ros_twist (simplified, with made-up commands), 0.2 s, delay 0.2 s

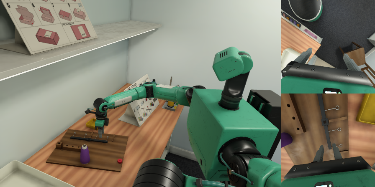R 594 -375 76, 0 0 -100, -17 -99 0, 31. L 433 488 427, 0 0 -100, 0 100 0, 110. Base. Camera 491 679 881, -11 -89 -43, -99 8 8

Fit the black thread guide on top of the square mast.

right_twist: {linear: {x: -0.001, y: 0.003, z: -0.010}, angular: {x: 0.00, y: 0.00, z: 0.00}}
right_gripper: {position: 0.031}
left_twist: {linear: {x: 0.000, y: 0.000, z: 0.000}, angular: {x: 0.00, y: 0.00, z: 0.00}}
left_gripper: {position: 0.110}
cmd_vel: {linear: {x: 0.000, y: 0.000}, angular: {z: 0.00}}
